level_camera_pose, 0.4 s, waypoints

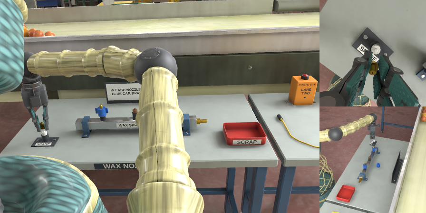R -464 535 929, -1 100 -2, 92 2 40, 14. Camera 623, -2 46 89, 100 5 0
R384634482499600498592502540014

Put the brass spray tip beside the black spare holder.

R382639487499600499592502540000
